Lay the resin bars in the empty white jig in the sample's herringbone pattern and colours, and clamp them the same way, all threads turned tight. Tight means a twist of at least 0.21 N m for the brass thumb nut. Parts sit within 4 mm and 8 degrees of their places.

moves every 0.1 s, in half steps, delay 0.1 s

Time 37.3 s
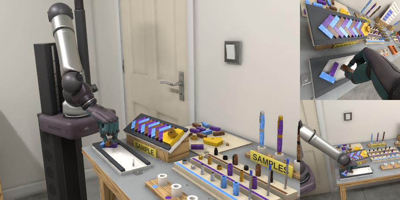C512 R459593520500600500596500471002t515535624i516560625m507545562r490542556l478541551e410481585

R498534510500512500500
R495530517
R496518524
R501510529
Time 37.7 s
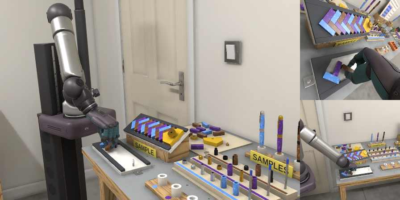C512 R459598523500600501594500466002t515535624i516560625m507545562r490542556l478541551e410481583

R503502528
R505500524t501509497i501491497
R502500516t500503499i500497499
R500502509t500499500i500501500
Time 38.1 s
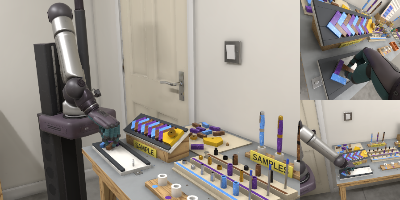C512 R460599527500600500594500466003t515535624i516560625m507545562r490542556l478541551e410480585

Rt500497500i500503500
hold
R500500500i500502500
Rt500498500i500501500m500499504r500498502l500499502
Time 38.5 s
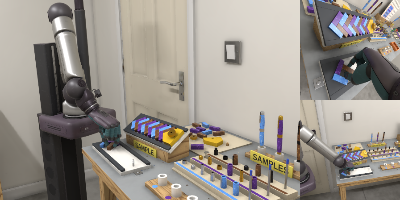C512 R460599527500600500594500466007t515532624i516563625m507545562r490542556l478541551e410480585

Rt500498500m500499506r500498506l501498505
Rt500498500l500499504
R499484502
R499456502i499501500m499498504r500500502l500500502
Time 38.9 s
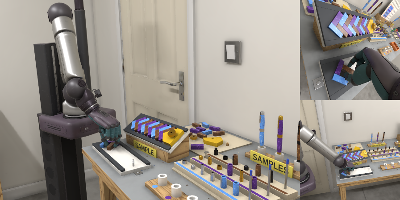C512 R460599527500600501594500466009t515530624i516564625m507544568r490540562l478540555e410480586

R514432508498494499500t500497500i499503500m499498504r500500502
R536422522500484500500l501500502
R563424536500472500500m500500502r500500502l501500502
R582428547500462500500m500501502r500500502
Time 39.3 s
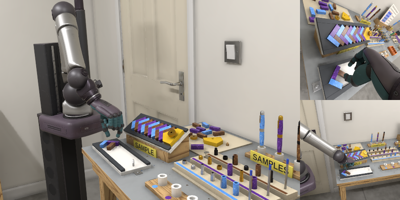C512 R465587530500600500596500473012t515527624i515567625m506542572r490540564l478540558e412478596

R594432554500456500500
R600434556500454500500r500500501l500499501
R602440557500454500500m500501501
R604448558501454498500
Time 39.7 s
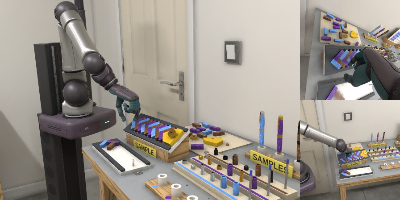C512 R482575539500600499600500499013t515527624i515567625m506543573r490540566l478539559e413478599

R604464558503454499500
R602480557503454499500
R602502557500454500500
R600520556500454500500
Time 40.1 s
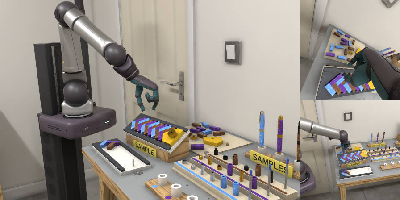C512 R500571549499600500596500527013t515527624i515567625m506543574r490540566l478539560e416479590

R598542556501456498500e544530399
R592562553501458498500e555540393
R587576551501460498500
R582578547501464498500
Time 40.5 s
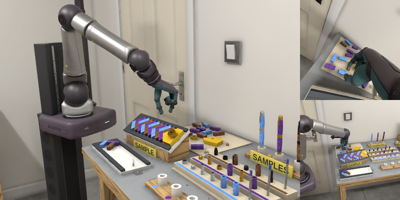C512 R516580558499600500586500550013t515527624i515567625m506543574r490540566l478539560e425485573

R575576543499466497500
R569574541499468497500
R553560534498474499500
R532536521
